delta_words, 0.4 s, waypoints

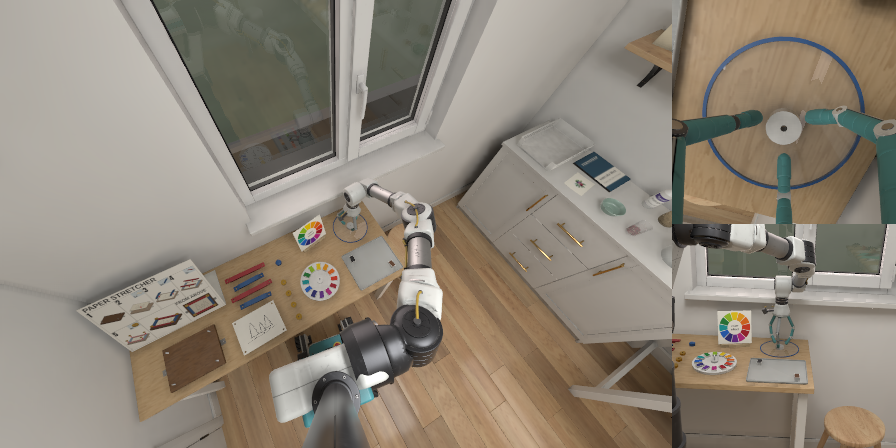R 73 1214 634, 0 100 0, -30 0 95, 51, tips 0 -32 199, 28 16 199, -28 16 199. Base. Camera 1994, 0 89 46, 100 0 0

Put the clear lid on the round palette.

R left 1 down 14 tipaway 0 open 1t500500500i500500500m500500500 B500500500
